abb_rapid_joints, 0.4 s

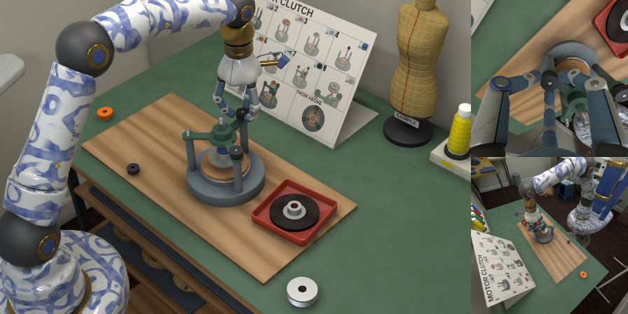R joints -11 32 -18 74 10 75 153, 589 2 956, 1 0 -100, -94 -35 -1, 29, tips 0 -22 147, 19 12 147, -19 11 146. Torso joints 426. Base. Camera -227 -881 1872, 50 56 -66, 71 -70 -5
MoveAbsJ [-11.3,32.1,-17.7,73.7,9.9,75.3,153.0], vmax, fine, tool0;
g_MoveTo 28.5;
Set_thumb [0.0,-22.2,146.7];
Set_index [18.8,11.9,146.9];
Set_middle [-19.5,11.1,146.3];
Set_torso [426.3];
Set_base [0.0,0.0,0.0];

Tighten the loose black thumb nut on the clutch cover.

MoveAbsJ [-5.1,31.6,-8.1,73.3,4.7,75.4,106.6], vmax, fine, tool0;
g_MoveTo 38.8;
Set_thumb [0.0,-27.0,147.0];
Set_index [24.3,14.2,146.9];
Set_middle [-22.9,13.7,146.5];
Set_base [-0.2,0.0,0.0];
